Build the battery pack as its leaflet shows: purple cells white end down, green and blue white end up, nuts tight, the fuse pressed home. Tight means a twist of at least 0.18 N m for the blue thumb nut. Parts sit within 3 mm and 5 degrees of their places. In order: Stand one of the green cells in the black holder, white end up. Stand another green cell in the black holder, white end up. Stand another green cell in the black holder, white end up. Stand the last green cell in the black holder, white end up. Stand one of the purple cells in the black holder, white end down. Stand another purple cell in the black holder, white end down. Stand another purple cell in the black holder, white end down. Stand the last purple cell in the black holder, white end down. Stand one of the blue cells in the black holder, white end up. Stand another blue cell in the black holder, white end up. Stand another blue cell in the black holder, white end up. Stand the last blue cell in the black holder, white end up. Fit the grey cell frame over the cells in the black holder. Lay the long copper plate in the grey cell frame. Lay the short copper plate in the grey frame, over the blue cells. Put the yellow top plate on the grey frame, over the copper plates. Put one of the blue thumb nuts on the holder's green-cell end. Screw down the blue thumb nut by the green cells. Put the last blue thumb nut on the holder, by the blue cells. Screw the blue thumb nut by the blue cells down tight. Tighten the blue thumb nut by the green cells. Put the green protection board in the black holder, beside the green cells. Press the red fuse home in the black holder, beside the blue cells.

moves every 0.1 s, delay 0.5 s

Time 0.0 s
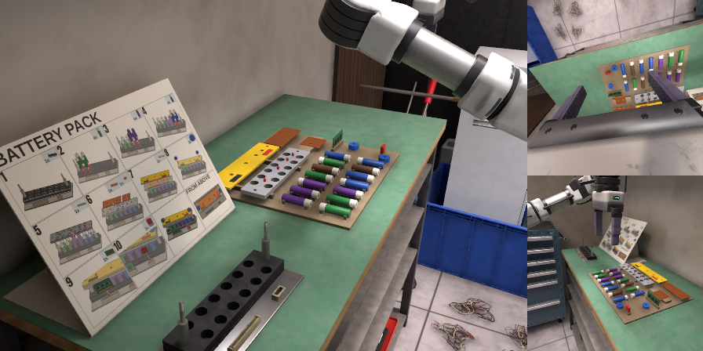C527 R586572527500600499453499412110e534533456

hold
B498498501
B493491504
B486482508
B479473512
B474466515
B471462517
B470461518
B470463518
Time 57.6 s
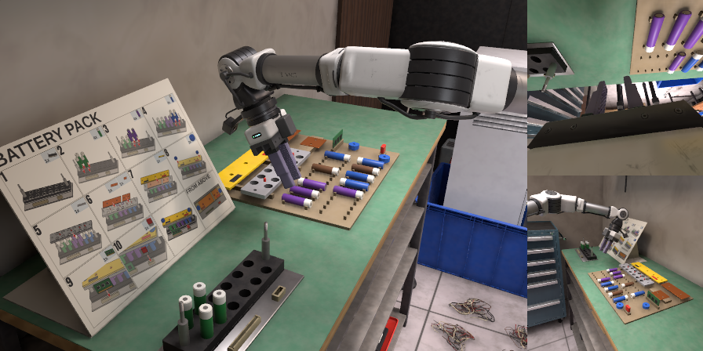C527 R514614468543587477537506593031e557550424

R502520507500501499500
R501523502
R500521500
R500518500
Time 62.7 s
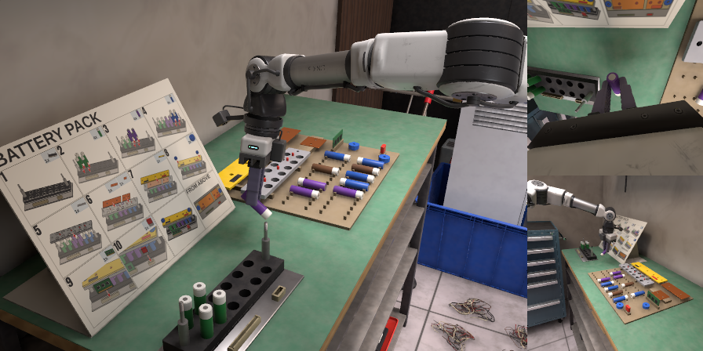C527 R494620455484597483520520596017e566540404

R489488448507495524500e539515462
R492491452506497521500
R494496459504498517500
R496504471503498512500
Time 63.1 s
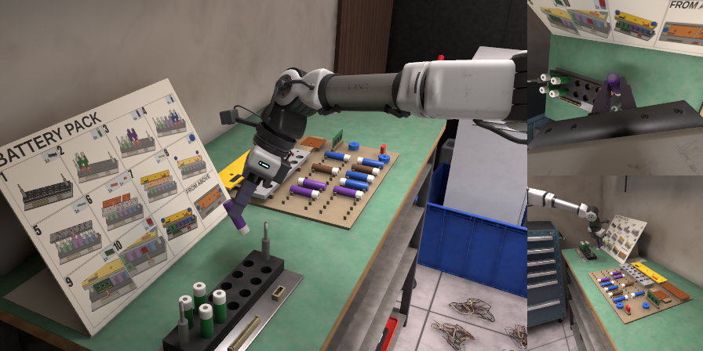C527 R486615436451586488503515599017e578543382

R497513482501498507500
R499520492500499503500
R500523497500500501500e498517499
R500521499e499513499
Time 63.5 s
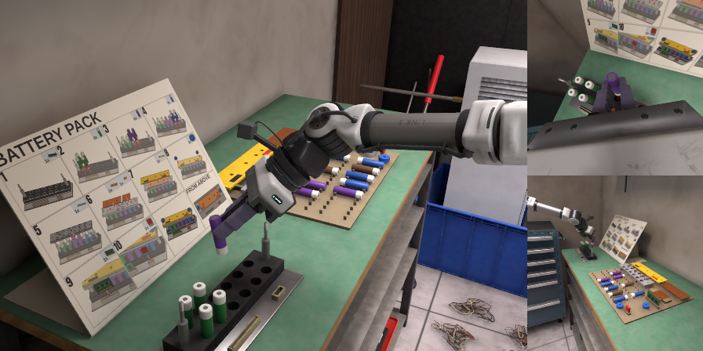C527 R481610416426566492493504600017e594549366

R500517500
R500510500
R500504500
R500501500
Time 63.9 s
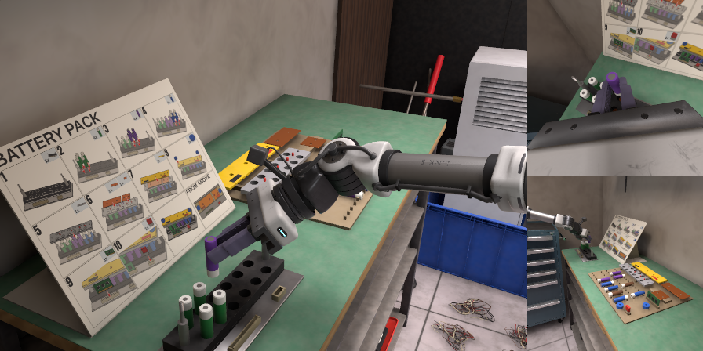C527 R480615407419557492491500600017e599559361

hold
hold
hold
hold
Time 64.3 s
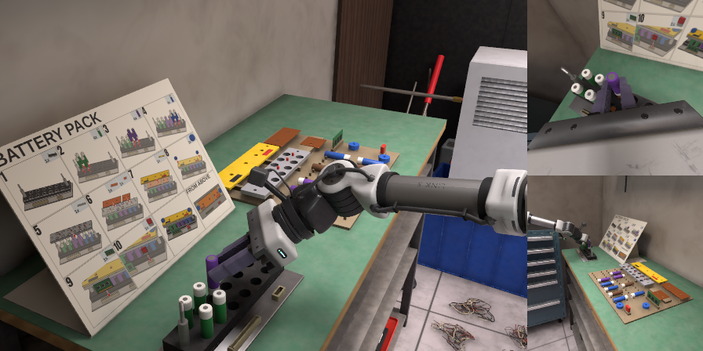C527 R480622407418557492491500600017e599564361

R500501500
R500502500
R500503499
R500504499
R500505500
R500505500
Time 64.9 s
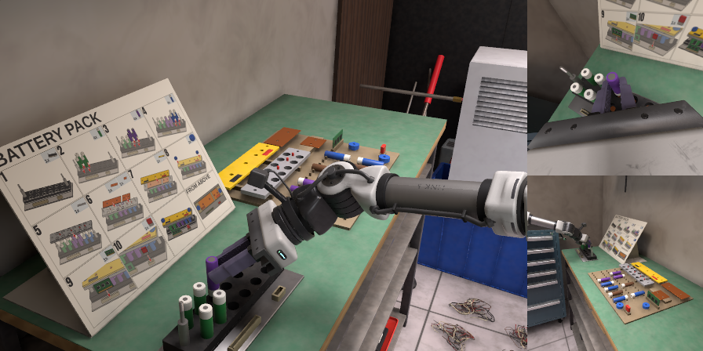C527 R480622407418557492491500600017e599564361

R501505500
R501506500
R500506500
R500506500
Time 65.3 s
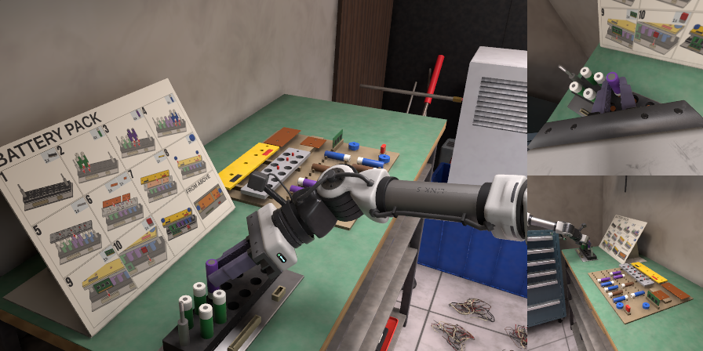C527 R480623407418557492491500600017e599565361

R500505500
R500505500
R500504500
R500503500
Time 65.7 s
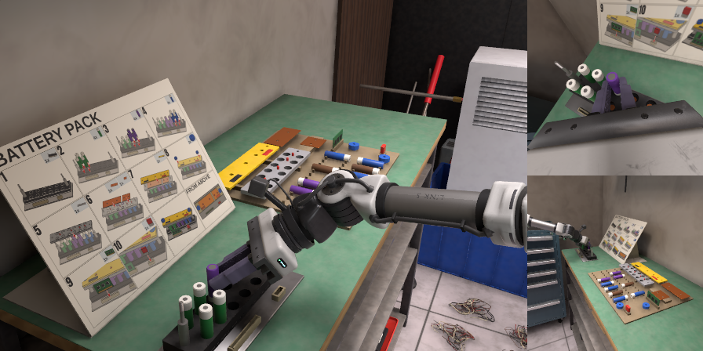C527 R480626407418557492491500600017e599567361

hold
hold
R500502500500500500510
R500502500500500500507
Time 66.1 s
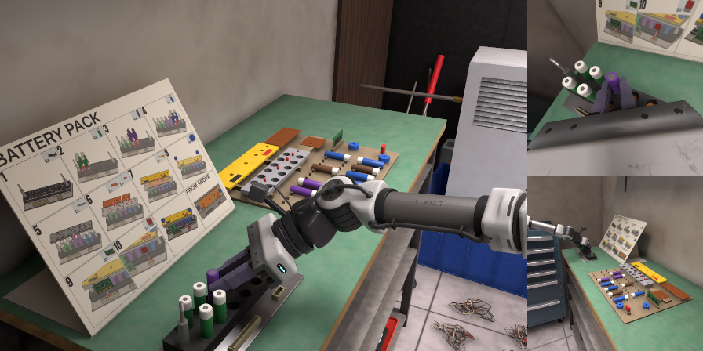C527 R480628407418557492491500600017e599569361

hold
hold
hold
hold
hold
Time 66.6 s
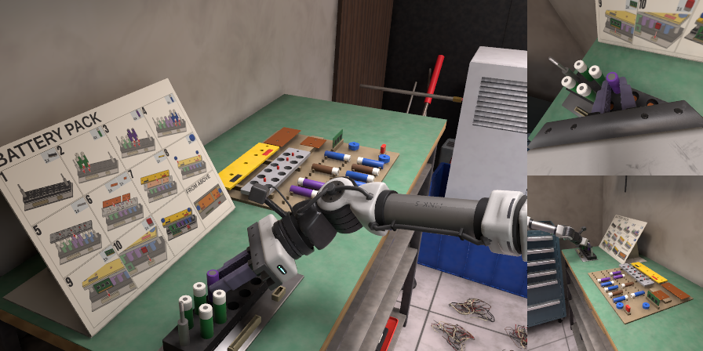C527 R480628407418557492491500600017e599570360

hold
hold
R500498500
R501496500
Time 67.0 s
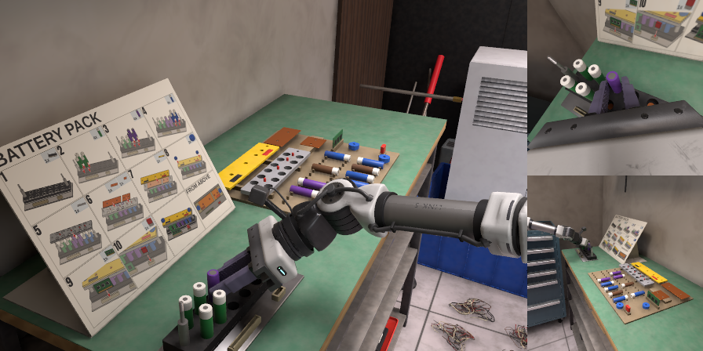C527 R480629407418557492491500600024e599570361

R503491500e502489499
R506485501
R508478502
R509475502500500499500
R508476506498501497500
R507481513496502495500e495469507
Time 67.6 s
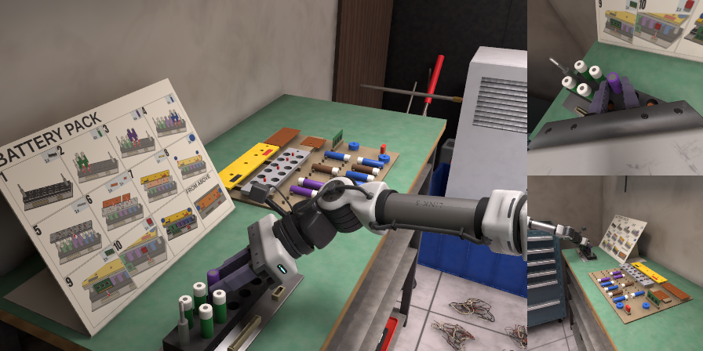C527 R480627407418557492491500600024e599569360

R506490525493504489500
R506497535491505484500
R507502546490507479500
R509507552489508475507
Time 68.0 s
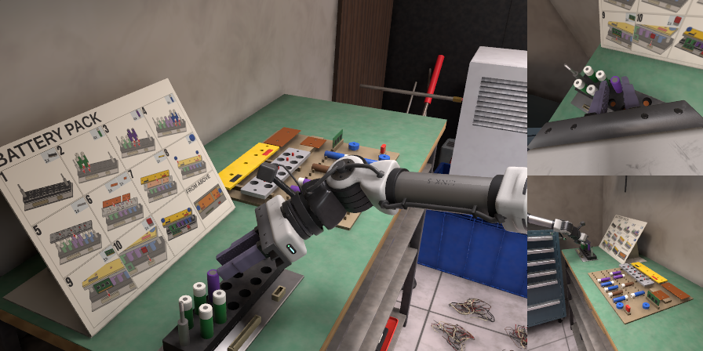C527 R484618408419558492491500600024e601563359

R512507557490509473500
R516507558491508473500
R519507557493507473500
R521507557494507472500
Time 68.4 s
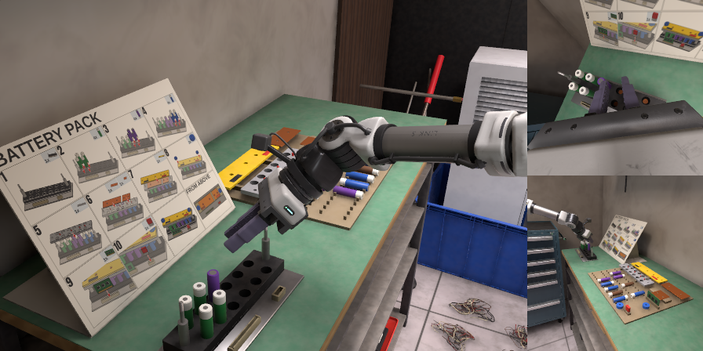C527 R486615419429570490498512599024e595549366

R523507557495506472500
R525506556496505472500
R527506554496504472500
R528505553497504472500
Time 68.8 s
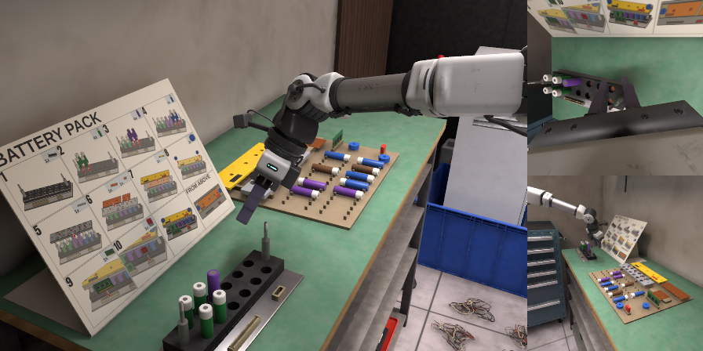C527 R492618441457589485517524596031e579540384

R528505552498504472500
R529505550498503472500
R528505545498502474500
R525506539498502477500e495519556
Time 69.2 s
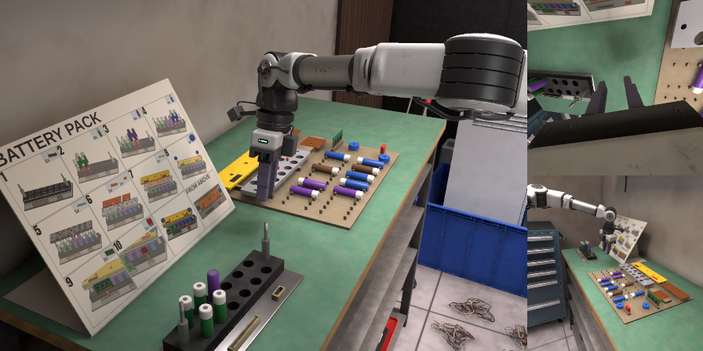C527 R502620464493598480534521592031e564544405

R518509529499501483500e499514544
R512513520499501488500e502512533
R506516509e501508519
R503516504500500498500
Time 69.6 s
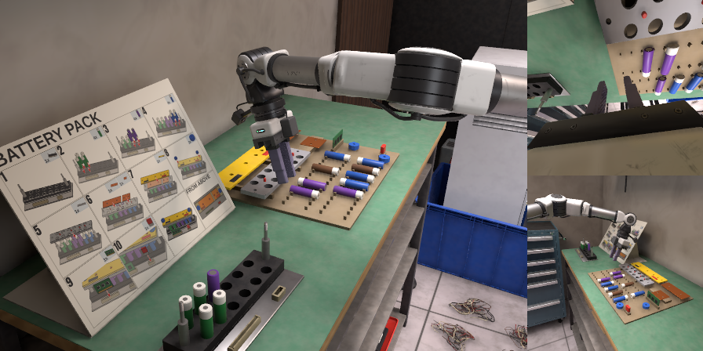C527 R514622485531592475544509589031e556553429

R501511501
R500506500
R499502500500500500500
hold
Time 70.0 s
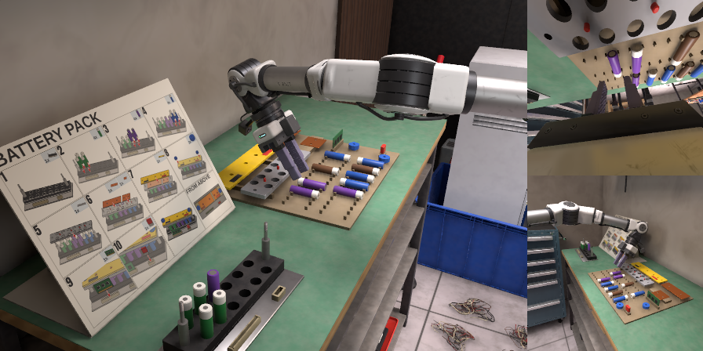C527 R521626496550582473547501588031e555560448

hold
hold
hold
R500501500
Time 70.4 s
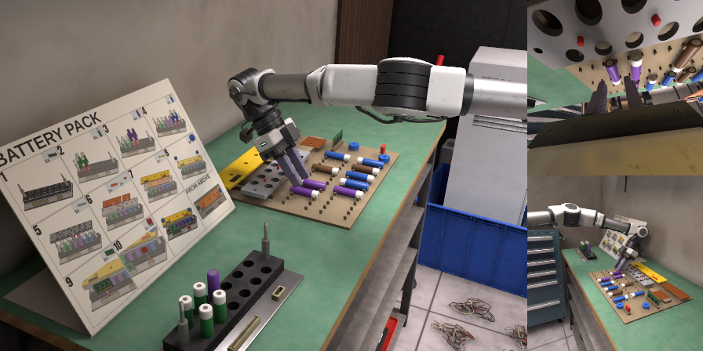C527 R521630496551582473547500588031e555562450

R500503500
R500507500
R500510500
R500512500
R500511500
R500508500
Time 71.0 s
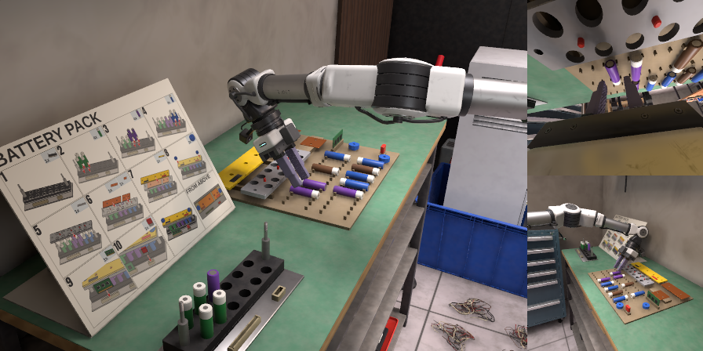C527 R521630496551582473547500588031e555563451

R500504500
R500502500
hold
R500500500500500500478
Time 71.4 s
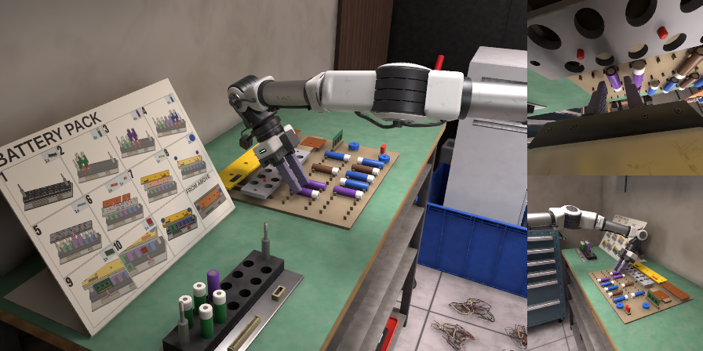C527 R521634496551582473547500588031e555565451

hold
hold
hold
hold
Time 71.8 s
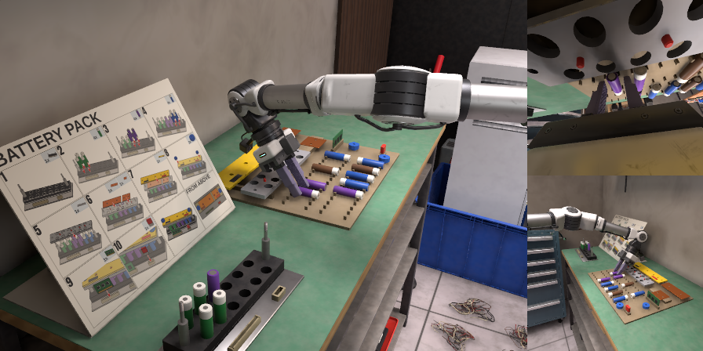C527 R521636496551582473547500588031e555566451

hold
hold
hold
R500499500
R500497500
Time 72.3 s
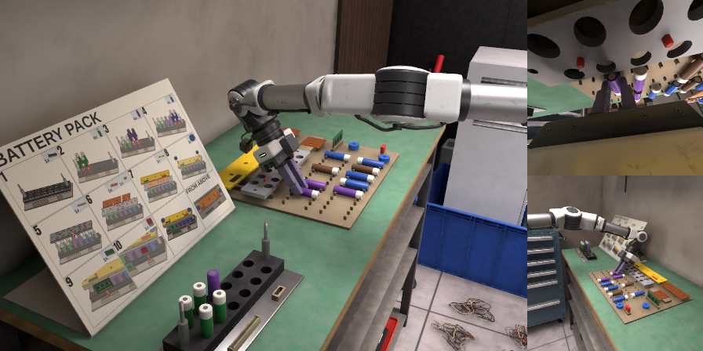C527 R521636496551582473547500588017e555566451

R500492500
R500486500
R500480500
R499477498500500501500
R496478493500500503500
R492481487500499507500
R485486476499498513500
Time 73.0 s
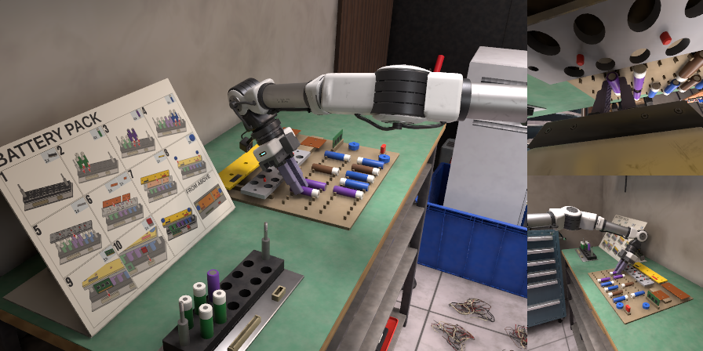C527 R521635496551582473547500588017e555565451

R479489466499497519500
R474491458500497525500
R471491453500496528500
R470490451501495529500
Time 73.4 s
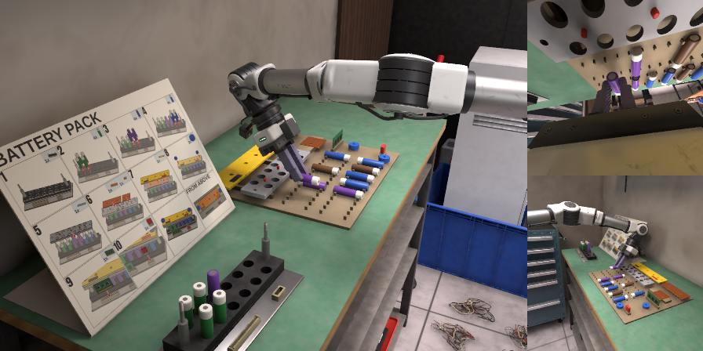C527 R521626495549583473547501588017e555560449

R471490450502495529500e518484442
R472490451503495529500e520496439
R473491451504494528500e523504439
R475490451504493528500e527502444
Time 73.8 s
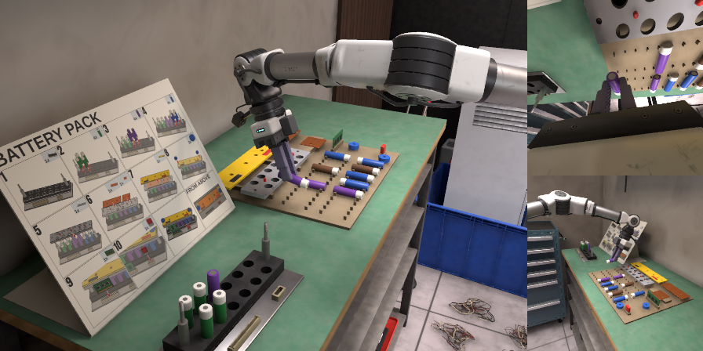C527 R513621483527593474542513590017e557548433

R478490450505493528500e529510444
R480489450507493528500e533510446
R482490449509494528500e537510449
R485490450509494527500
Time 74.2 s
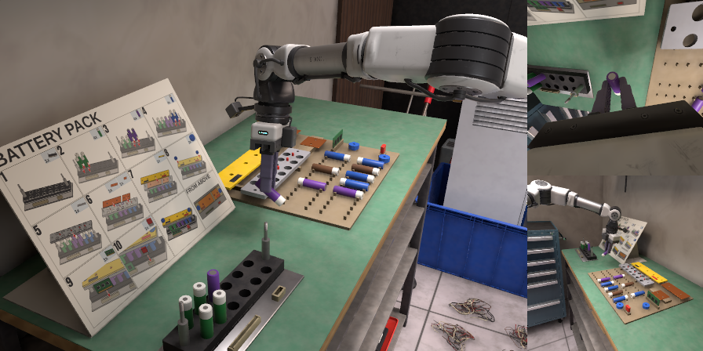C527 R500618462489597477527525593017e564540409

R489490451510494526500
R492491455510495523500
R496496461510496519500
R498504472507497513500
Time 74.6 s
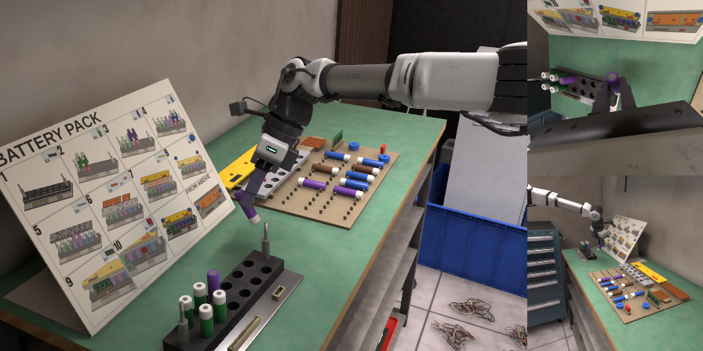C527 R491614442454587483508524597017e576543386

R499513482504498508500
R499521492502499504500
R499525497e501520497
R499523499e499515499
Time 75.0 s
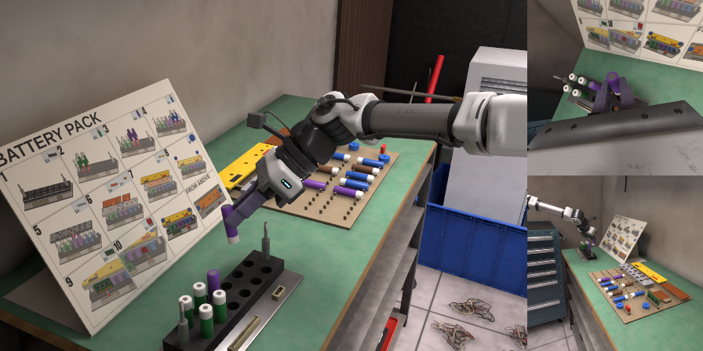C527 R486610423427568489494509599017e592549368

R500519500e497511501
R500511500
R501506500
hold
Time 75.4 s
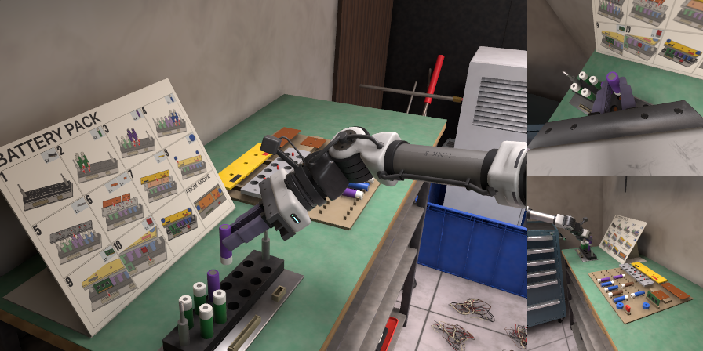C527 R485614415419558492490500600017e599560361

R500501500
hold
hold
hold
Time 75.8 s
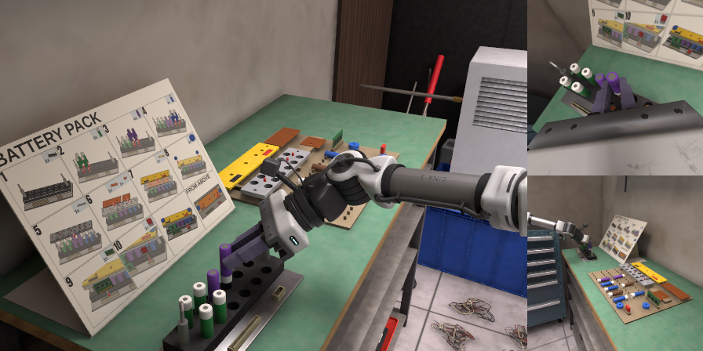C527 R485622415419558492490500600017e598565361

R500501500
R500502500
R499504500
R499505500
R500505500
R500505500
R500506500
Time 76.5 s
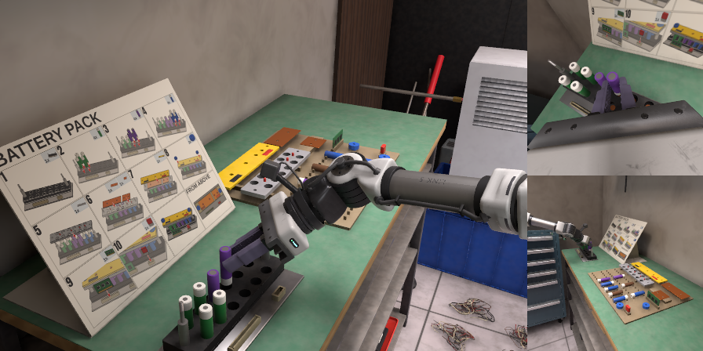C527 R485622415419558492490500600017e598565361

R500506500
R500506500
R500506499
R500506500
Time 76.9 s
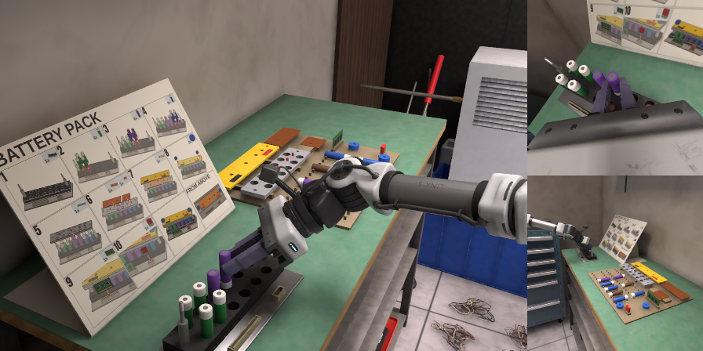C527 R485624415419558492490500600017e598567361

R500504500
R500502500
hold
hold
